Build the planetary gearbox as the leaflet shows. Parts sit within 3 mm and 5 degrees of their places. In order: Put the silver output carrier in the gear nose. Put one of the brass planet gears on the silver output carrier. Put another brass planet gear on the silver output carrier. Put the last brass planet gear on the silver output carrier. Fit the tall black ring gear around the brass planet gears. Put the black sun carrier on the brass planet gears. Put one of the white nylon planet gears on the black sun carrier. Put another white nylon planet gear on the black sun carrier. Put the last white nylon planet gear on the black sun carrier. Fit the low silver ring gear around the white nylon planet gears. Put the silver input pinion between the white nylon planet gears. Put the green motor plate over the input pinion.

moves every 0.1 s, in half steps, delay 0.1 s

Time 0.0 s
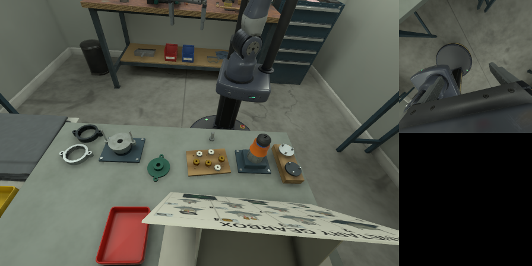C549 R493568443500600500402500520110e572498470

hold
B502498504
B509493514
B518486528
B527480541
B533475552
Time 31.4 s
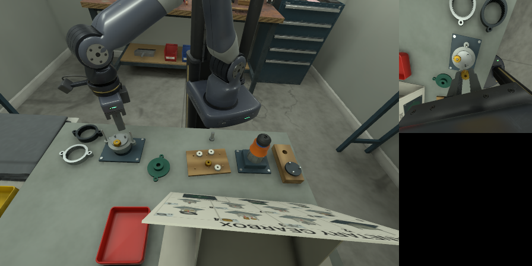C549 R449605339500600501452500588018e505506388

R501538501
R501544501
R500540500
R500530500
R501522501
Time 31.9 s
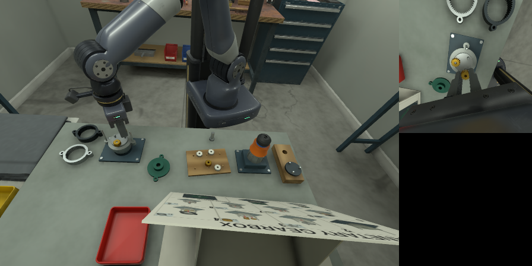C549 R449614339500600501452500588018e502509386

R501518501
R500516500
R501510499
hold
hold
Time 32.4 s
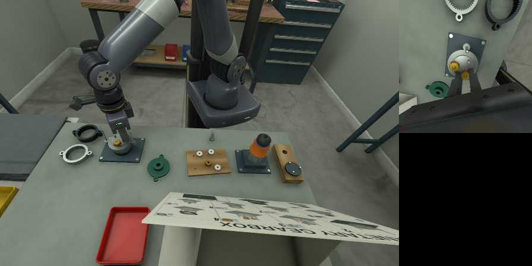C549 R449619339500600500452500588018e500510384

R501502501500500500510
R501502501500500500509
hold
hold
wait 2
R501488501
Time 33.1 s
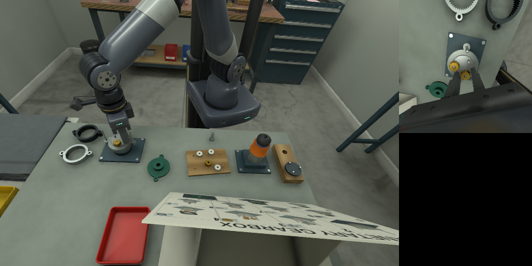C549 R449619339500600500452500588027e500510384

R501474501
R500456500
R506442497
R532446494500506500500
R563456487500514500500
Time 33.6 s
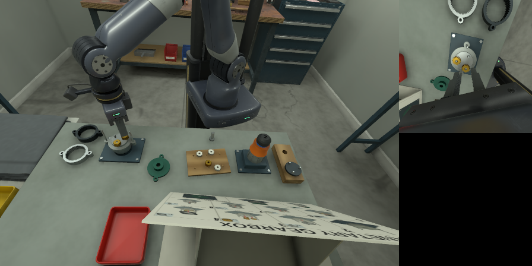C549 R451609339500600500452500588027e503507387

R597478480500528500500
R619496474500544500500
R630510470500558500500
R629518472499566499500
R629526472499568499500
